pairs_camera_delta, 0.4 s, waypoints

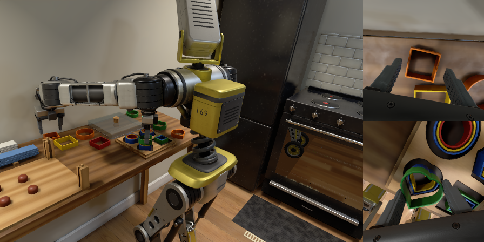R -160 76 1113, -10 92 38, -10 -39 91, 62. L -609 38 1116, -23 83 52, 75 -19 63, 71. Base. Camera 588, 10 -91 -39

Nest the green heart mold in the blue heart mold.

R: position x=-2 y=+11 z=+6 rotation rx=+0.0 ry=+0.2 rz=+0.1 grip=-4 | L: position x=-2 y=+15 z=+7 rotation rx=+0.0 ry=-0.2 rz=+0.2 | base forward=+0 left=+0 turn_left=+0.0
